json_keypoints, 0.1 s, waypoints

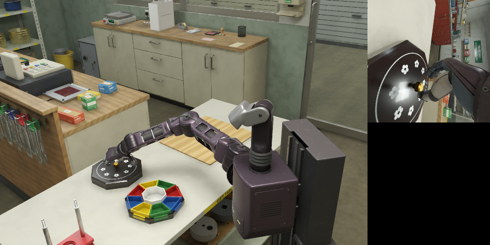R 520 -602 83, -1 -62 -79, 100 -2 0, 42, tips 13 12 105, 20 66 105, 5 66 105, -8 34 55, -18 32 50. Base. Camera 405 878 1013, -13 -88 -46, -98 17 -5
{"arm": {"points": [521.3, -527.9, 177.3, 488.9, -601.2, 82.8, 550.9, -602.3, 82.7], "thumb": [13.0, 11.8, 104.7], "index": [19.9, 66.4, 105.3], "middle": [5.1, 66.4, 105.0], "ring": [-8.1, 33.7, 55.3], "little": [-17.6, 32.5, 49.9]}, "base": [0.0, 0.0, 0.000]}

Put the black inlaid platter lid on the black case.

{"arm": {"points": [519.4, -536.4, 165.7, 487.6, -609.9, 71.0, 550.4, -610.9, 71.5], "thumb": [13.0, 12.1, 104.7], "index": [19.9, 66.3, 105.3], "middle": [5.1, 66.7, 105.0], "ring": [-8.3, 34.5, 55.6], "little": [-17.3, 32.5, 49.8]}, "base": [-0.2, -0.1, 0.000]}
